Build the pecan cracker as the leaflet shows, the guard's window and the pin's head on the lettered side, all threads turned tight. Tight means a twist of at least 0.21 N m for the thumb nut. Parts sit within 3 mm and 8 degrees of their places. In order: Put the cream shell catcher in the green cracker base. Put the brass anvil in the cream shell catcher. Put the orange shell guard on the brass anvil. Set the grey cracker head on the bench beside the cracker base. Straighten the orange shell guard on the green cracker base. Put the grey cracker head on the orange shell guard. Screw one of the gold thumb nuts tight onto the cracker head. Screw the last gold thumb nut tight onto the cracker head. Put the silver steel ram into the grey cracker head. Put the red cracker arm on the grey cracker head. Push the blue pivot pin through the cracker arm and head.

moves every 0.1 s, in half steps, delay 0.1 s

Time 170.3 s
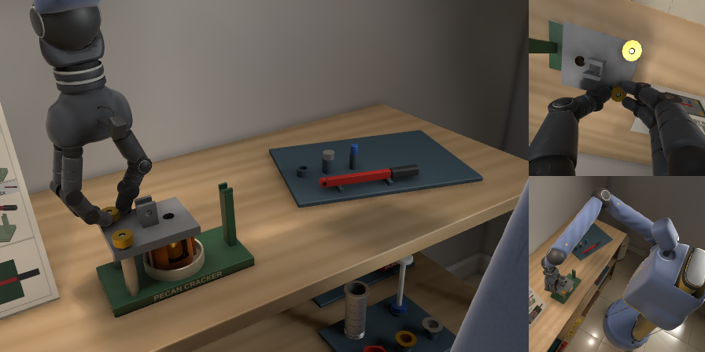C527 R440585406500600500424500434018t500479676i515518678m485521678e540471444

R499480502
R503470502m500502500
R518458513500496500500i500503500
R538452529500490500500t500499500m500501500e542464520
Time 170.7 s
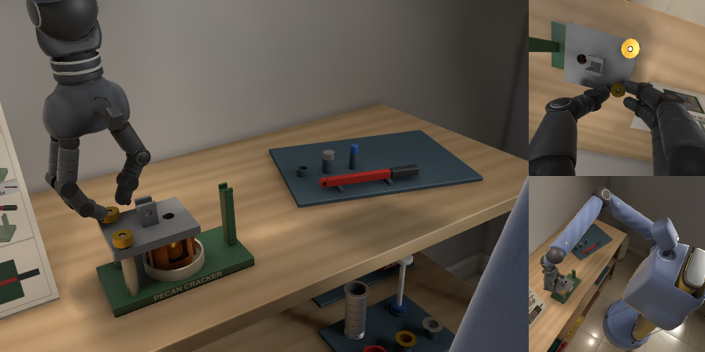C527 R441579408500600500425500434022t500477676i515520678m485523678e543468444

R565458553500482500500t500498500i500504500e568462543
R586470573500476500500m500501500e587468561
R597476585498472499500e596470565
R600478587498470499500e600472563
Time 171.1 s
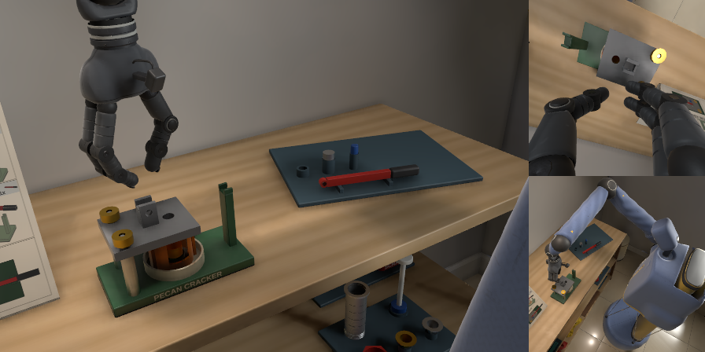C527 R458572423499600500437500422026t500475676i515524678m485524678e561460455

R599484585500470497500e601476559
R599490582500472497500e599480550
R598498584500472497500e599486547
R597504585501472498500t500500501e597492546
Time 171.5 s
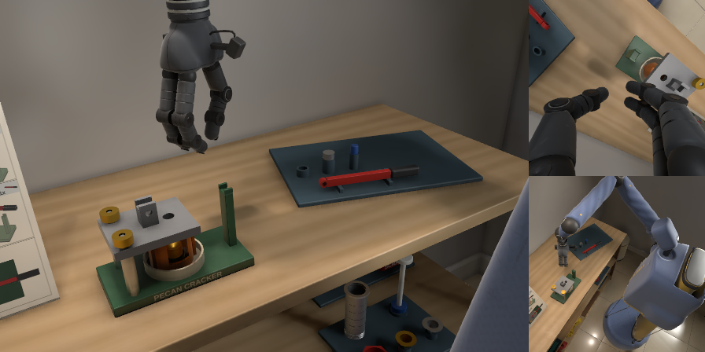C527 R478570439499600500453499411027t500475676i515524678m485524678e585455467

R597514585501472498500e595498542
R594522581500472497500e590504539
R594530581500472497500e588510538
R593534580501472498500e585512535
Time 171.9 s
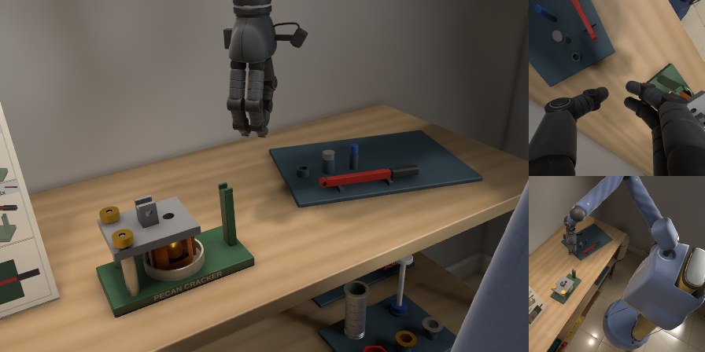C527 R499574458499600499474499403027t500475677i515524678m485524678e607455476

R592538577501472498500e583516531
R591540576501474498500e580520529
R581538569501476498500e572520526
R569534558501480498500e558520521
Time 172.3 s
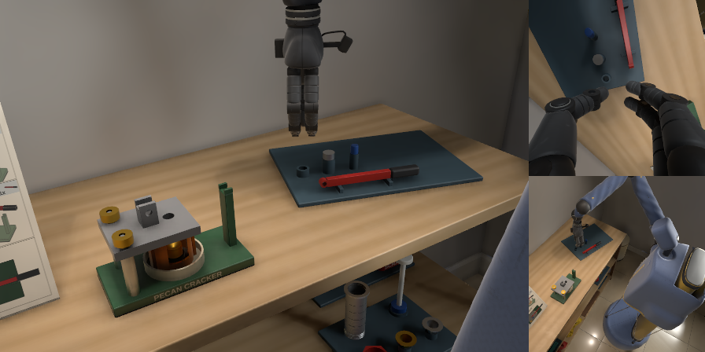C527 R522584478500600499497499400027t500475677i515524678m485524678e625459482

R543532536501488498500e533520516
R520530514501494498500e511520512
R503518502e500510507
R498504499
